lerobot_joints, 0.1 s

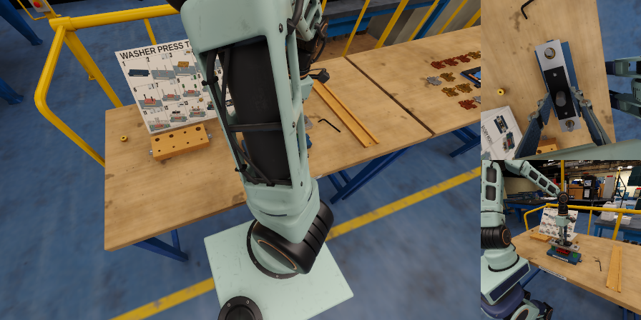R joints -33 24 -72 122 29 53 35, 368 -176 141, 1 0 -100, -100 -1 -1, 43. Torso joints 384. Base. Camera -15 111 626, 50 -18 -85, -34 -94 0
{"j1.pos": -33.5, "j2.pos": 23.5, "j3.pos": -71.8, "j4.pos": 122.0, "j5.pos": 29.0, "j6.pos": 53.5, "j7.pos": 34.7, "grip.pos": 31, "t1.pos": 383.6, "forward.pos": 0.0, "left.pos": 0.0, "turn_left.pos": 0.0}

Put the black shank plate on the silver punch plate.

{"j1.pos": -32.9, "j2.pos": 23.9, "j3.pos": -71.2, "j4.pos": 122.3, "j5.pos": 29.4, "j6.pos": 53.0, "j7.pos": 34.3, "grip.pos": 25, "t1.pos": 383.7, "forward.pos": 0.1, "left.pos": -0.2, "turn_left.pos": 0.0}
